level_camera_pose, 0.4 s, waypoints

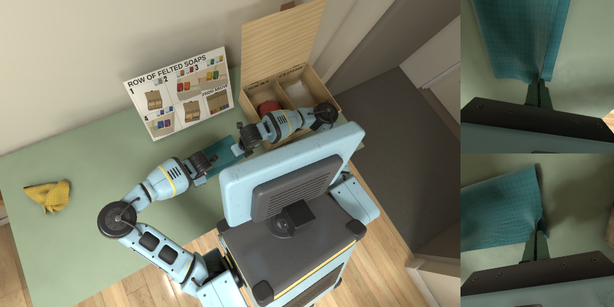R 146 1019 320, -7 100 -5, 85 9 52, 2. L -55 1013 207, -14 99 -4, 41 2 -91, 2. Base. Camera 1868, 10 95 30, 99 -10 0
R537755330493600495585509552002 L486753302486599496541502409002 B500500500

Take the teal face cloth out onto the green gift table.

R537756329493600496585508552004 L487755300486599496540502409003
